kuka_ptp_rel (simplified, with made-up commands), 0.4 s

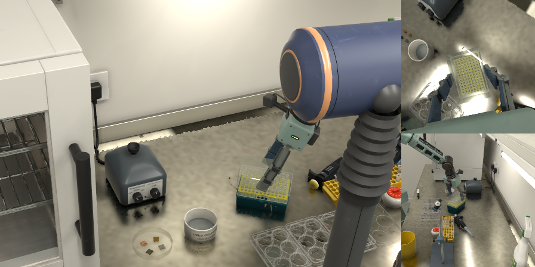R joints 1 31 44 106 -6 40 -56, 404 356 86, -5 34 -94, 99 14 0, 86. Torso joints 361. Camera -804 128 1068, 77 25 -59, 35 -94 5

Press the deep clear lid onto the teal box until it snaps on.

PTP_REL {A1 -0.73, A2 1.35, A3 -0.94, A4 0.83, A5 -0.87, A6 -2.08, A7 0.17}
GRIP(83.0)
